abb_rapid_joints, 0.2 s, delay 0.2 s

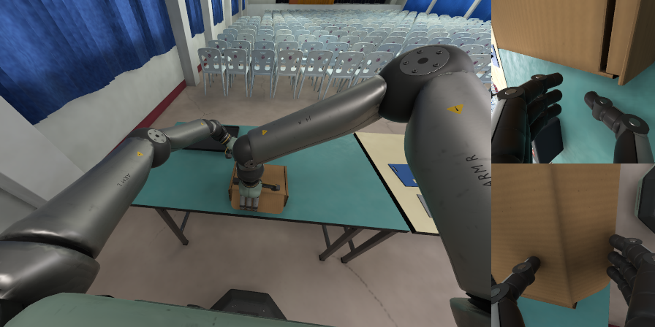R joints 113 0 -122 106 -59 -2 16, 499 24 87, 29 -1 -96, -96 4 -29, 87, tips 0 -52 145, 23 52 147, 0 52 147, -23 52 147. L joints 86 10 -133 34 -6 64 70, 722 51 53, -6 -70 -71, 7 70 -71, 28, tips 0 24 145, 23 -22 147, 0 -22 147, -23 -22 147. Torso joints 663. Base. Head 6 46. Camera 135 9 631, 69 7 -72, 10 -99 0
T_ROB_R: MoveAbsJ [113.2,-0.1,-121.6,106.2,-58.5,-2.2,16.3], vmax, fine, tool0;
T_ROB_R: g_MoveTo 86.7;
T_ROB_R: Set_thumb [0.0,-52.1,144.9];
T_ROB_R: Set_index [23.0,52.4,146.9];
T_ROB_R: Set_middle [0.0,52.4,147.1];
T_ROB_R: Set_ring [-23.0,52.3,146.6];
T_ROB_L: MoveAbsJ [85.6,10.4,-133.4,33.8,-5.5,63.8,70.4], vmax, fine, tool0;
T_ROB_L: g_MoveTo 27.8;
T_ROB_L: Set_thumb [0.0,23.7,144.7];
T_ROB_L: Set_index [23.0,-21.7,146.9];
T_ROB_L: Set_middle [0.0,-21.8,146.7];
T_ROB_L: Set_ring [-23.0,-22.0,146.8];
Set_torso [663.3];
Set_base [0.0,0.0,0.0];
Set_head [5.8,45.6];

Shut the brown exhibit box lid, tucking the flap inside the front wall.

T_ROB_R: MoveAbsJ [112.1,-0.3,-122.5,105.0,-57.7,-2.2,14.8], vmax, fine, tool0;
T_ROB_R: g_MoveTo 87.8;
T_ROB_R: Set_thumb [0.0,-52.4,145.6];
T_ROB_R: Set_index [23.0,52.1,147.0];
T_ROB_R: Set_middle [0.0,52.0,147.0];
T_ROB_R: Set_ring [-23.0,52.5,146.5];
T_ROB_L: MoveAbsJ [84.9,9.8,-133.5,32.1,-5.4,64.7,70.5], vmax, fine, tool0;
T_ROB_L: Set_thumb [0.0,24.4,144.6];
T_ROB_L: Set_index [23.0,-22.2,146.8];
T_ROB_L: Set_middle [0.0,-21.4,147.0];
T_ROB_L: Set_ring [-23.0,-22.1,146.8];
Set_torso [662.5];
Set_head [5.6,45.7];
